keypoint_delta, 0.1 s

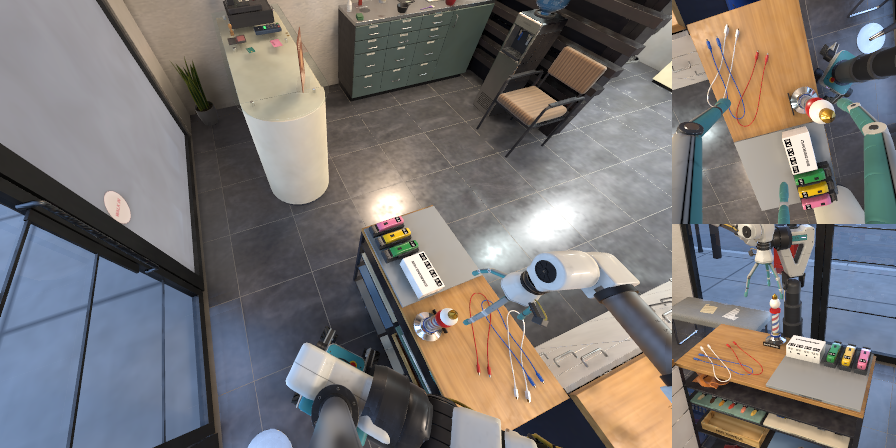R 465 771 173, 0 100 -1, -91 0 42, 175, tips 0 -96 200, 83 48 200, -83 48 200. Base. Head 25 59. Camera 1104, 0 86 51, 100 0 0

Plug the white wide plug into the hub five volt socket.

R500500498500500502500499501 B503506520
